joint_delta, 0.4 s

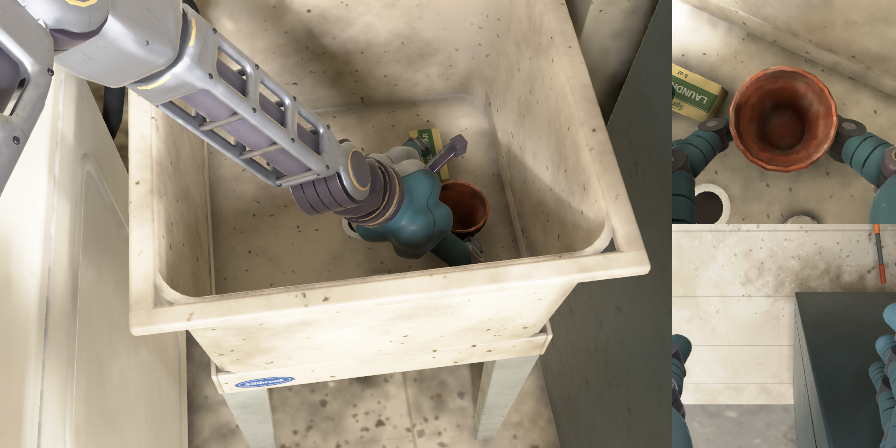R joints -19 67 -6 95 -31 28 -45, 651 45 265, 0 0 -100, 0 100 0, 202, tips 0 -119 232, 37 116 235, 0 116 235, -37 116 235. L joints 80 75 27 81 -2 -13 30, 542 777 51, 52 22 -83, 41 -91 2, 63, tips 0 47 231, 37 -125 232, 0 -45 234, -37 -125 232. Torso joints 189. Camera 332 169 1198, 3 48 -88, 99 -12 -3

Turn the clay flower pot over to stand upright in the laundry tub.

R500499500501500500500500 L305452262432674649561485t500491498i500500500m500514497r500500500
